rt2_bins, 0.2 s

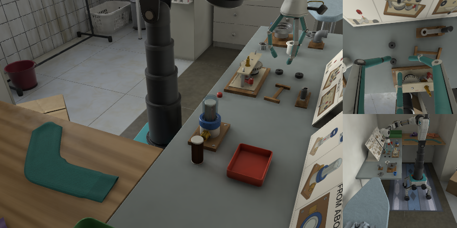R 499 -41 905, -1 0 -100, -64 -77 1, 58, tips 0 -36 199, 31 18 200, -30 18 199. Base. Camera 543 -1125 1377, -34 76 -56, 92 38 -5

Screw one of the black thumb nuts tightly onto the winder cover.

0 146 136 118 128 128 165 171 128 128 128 128 128 128 128 128 128 128 128 128
